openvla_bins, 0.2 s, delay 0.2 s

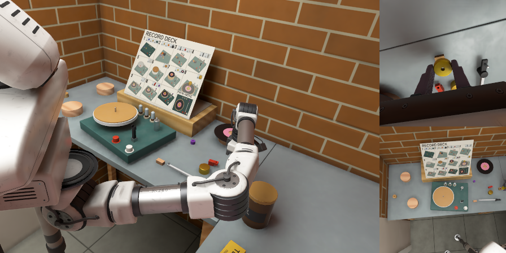R 168 145 1015, -8 85 52, -56 39 -72, 35. Base. Camera 719, 8 -85 -52

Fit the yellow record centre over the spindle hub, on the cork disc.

102 107 133 129 124 125 0 128 128 128
